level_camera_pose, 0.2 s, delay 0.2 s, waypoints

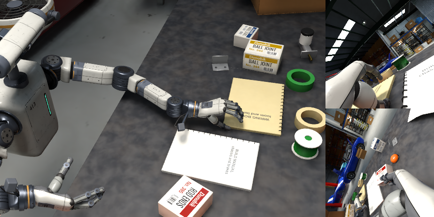R -234 853 690, 62 -3 79, 72 42 -55, 96, tips 15 -12 123, 21 106 124, 4 106 125, -13 107 122, -28 104 102. L 225 1030 1063, 75 65 -9, -65 76 8, 46, tips 16 -17 125, 21 -77 125, 4 -77 125, -12 -78 122, -27 -80 109. Camera 1066, -2 67 74, 100 3 0
R442713422562497579572542445096t500500500i500500500m500500500r500500500l500500500 L556758516575565491435576508046t500500500i500500500m500500500r500500500l500500500

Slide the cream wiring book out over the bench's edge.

L554758519574566490435575508050t498503500
